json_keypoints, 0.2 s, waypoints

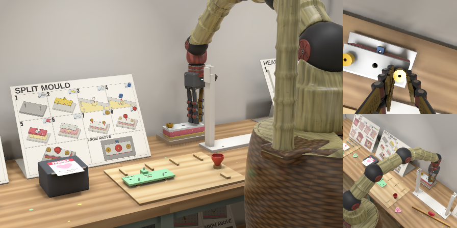R 767 -179 76, -1 0 -100, 23 -97 -1, 25. Camera -741 958 604, 80 -54 -26, -56 -83 -1
{"arm": {"points": [768.4, -179.8, 196.1, 761.8, -157.6, 76.2, 772.3, -201.1, 76.0]}}

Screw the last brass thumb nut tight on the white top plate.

{"arm": {"points": [769.4, -181.0, 196.3, 771.2, -170.3, 76.4, 765.4, -189.4, 76.2]}}
